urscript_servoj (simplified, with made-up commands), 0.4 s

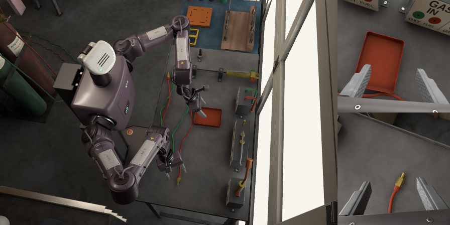R joints 123 45 -127 136 -81 -13 58, 404 -253 131, 33 -30 -90, -85 -50 -15, 72. L joints 94 39 -93 121 -82 -26 2, 485 102 142, 49 -4 -87, 17 -98 13, 71. Torso joints 732. Base. Camera 528 -597 1493, -14 43 -89, 98 19 -7
right: servoj([2.1499, 0.7808, -2.2106, 2.3663, -1.4201, -0.2354, 1.0068])
right: rq_move(88)
left: servoj([1.6410, 0.6771, -1.6196, 2.1121, -1.4238, -0.4566, 0.0426])
left: rq_move(89)
set_torso([0.732])
set_base([0.000, 0.000, 0.0000])

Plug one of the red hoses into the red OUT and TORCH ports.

right: servoj([2.1183, 0.5936, -2.2440, 2.2870, -1.4016, -0.1220, 1.1731])
right: rq_move(102)
left: servoj([1.8307, 0.5145, -1.8852, 2.0842, -1.4625, -0.3487, 0.4869])
left: rq_move(101)
